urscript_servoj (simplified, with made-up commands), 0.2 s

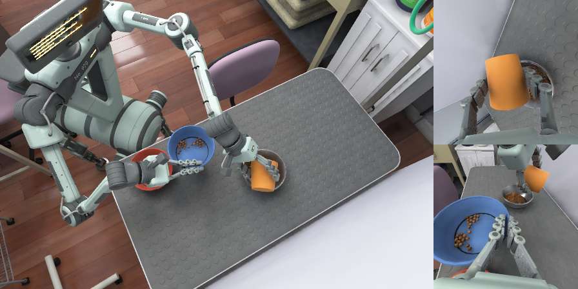R joints 35 38 -5 123 -116 82 11, 592 -173 964, 67 54 -50, 55 -82 -15, 5. L joints 107 -5 -104 49 81 -60 -23, 797 -126 965, 67 -12 -73, -74 -14 -65, 72. Torso joints 282. Camera 734 -392 1779, -13 35 -93, 93 37 1
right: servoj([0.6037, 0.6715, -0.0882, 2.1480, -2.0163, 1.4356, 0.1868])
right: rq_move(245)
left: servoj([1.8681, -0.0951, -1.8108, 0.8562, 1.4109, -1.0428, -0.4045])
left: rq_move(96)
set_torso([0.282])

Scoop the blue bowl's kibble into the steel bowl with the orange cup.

right: servoj([0.6033, 0.6713, -0.0872, 2.1476, -2.0148, 1.4356, 0.1882])
right: rq_move(254)
left: servoj([1.8338, 0.0033, -1.7994, 0.9742, 1.3370, -0.8950, -0.2635])
left: rq_move(117)
